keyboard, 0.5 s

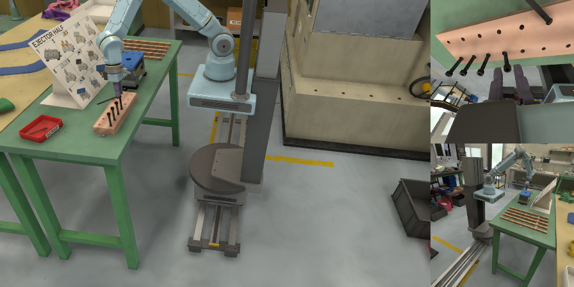R -365 676 1133, 5 98 -18, 14 17 98, 18. Base. Camera 1597, 3 63 78, 100 -4 0

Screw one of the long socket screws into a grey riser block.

> d1 f6 w2
